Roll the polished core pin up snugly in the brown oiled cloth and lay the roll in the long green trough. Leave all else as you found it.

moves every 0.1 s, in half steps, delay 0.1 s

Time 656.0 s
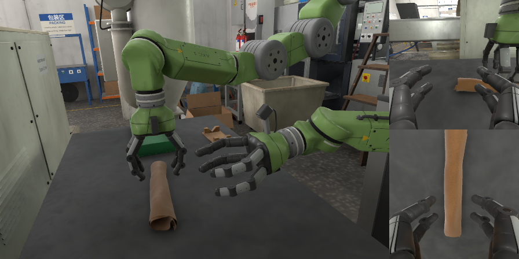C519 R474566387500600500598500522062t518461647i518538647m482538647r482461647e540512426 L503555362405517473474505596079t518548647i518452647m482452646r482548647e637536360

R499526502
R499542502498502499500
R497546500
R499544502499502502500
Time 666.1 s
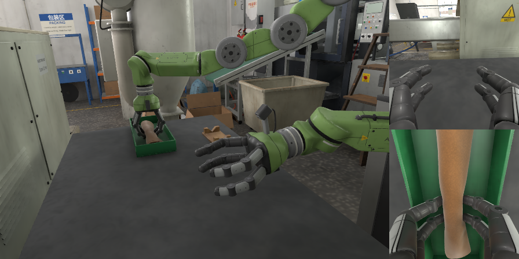C519 R452580486500600500596500528028t518477645i518521645m482521645r482477645e528510472 L503555362405517473474505596079t518548647i518452647m482452646r482548647e637536360

R502496497t500498501r500499501
R504496495i500502501m500502501
hold
R504496498t500501500
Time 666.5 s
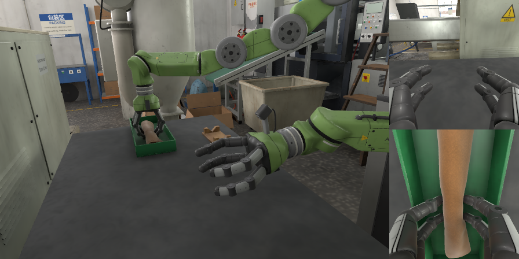C519 R452579485500600500596500529032t518475646i518523647m482523647r482476646e528510471 L503555362405517473474505596079t518548647i518452647m482452646r482548647e637536360

hold
hold
Rr500501500
R504494498t500499500i500501500m500501500r500499500
R504490498t500495500i500505500m500505500r500495500
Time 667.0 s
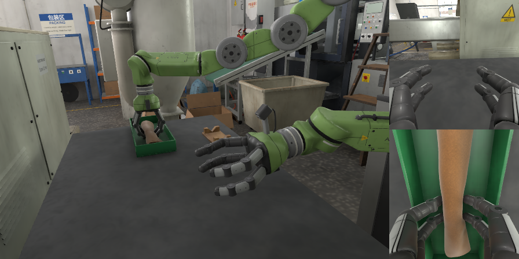C519 R452579485500600500596500529031t518476646i518523647m482523647r482476646e528510471 L503555362405517473474505596079t518548647i518452647m482452646r482548647e637536360

R503484500t500491500i500509500m500509500r500491500
R501476498t500498500i500503500m500503500r500498500
R503468500t500496500i500506500m500506500r500495500
R504460498t500492500i500509500m500509500r500491500
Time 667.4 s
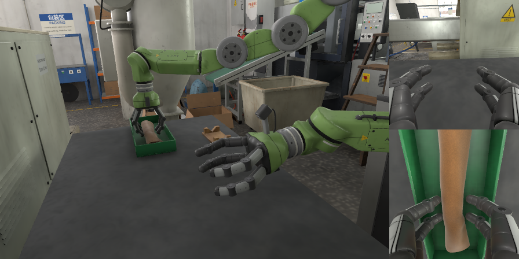C519 R452576485500600500596500529043t518470646i518529647m482530647r482471646e528509471 L503555362405517473474505596079t518548647i518452647m482452646r482548647e637536360

R503446500t500491500i500510500
R502432497
R501420498i500503500m500503500
R504420498
